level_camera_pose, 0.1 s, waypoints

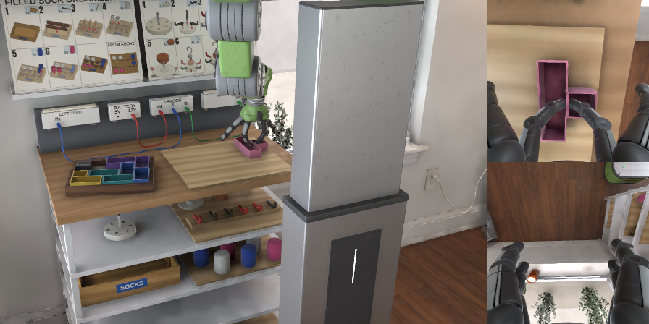R 541 544 2005, 0 100 0, -91 0 -40, 126, tips 18 -74 147, 18 74 147, -18 74 147, -18 -74 147. L 35 712 1830, -7 98 17, 91 0 41, 126, tips 18 98 131, 18 -104 128, -18 -8 146, -18 8 146. Base. Camera 1591, 0 40 92, 100 -1 0
R635636751500600500409500460126t500500500i500500500m500500500r500500500 L509678708493598517591500541126t500500500i500500500m500500500r500500500 B500500500

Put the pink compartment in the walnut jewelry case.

L509678708492598517591500542126m500519491r500481491 B501500500
